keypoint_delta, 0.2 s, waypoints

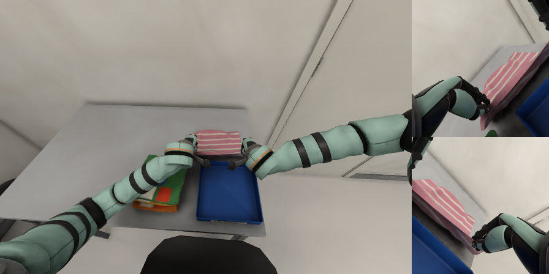R 146 503 339, 2 98 21, 9 -21 97, 0, tips 13 37 104, 20 42 106, 4 35 104. L -53 503 356, 2 98 20, -8 20 -98, 0, tips 13 -33 104, 21 -41 105, 4 -40 105. Base. Camera 595, -1 77 64, 100 1 0

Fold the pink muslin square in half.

R500492504t501514494i497489495m501498499 L500492503t501487495i496509496m500504498 B500500500
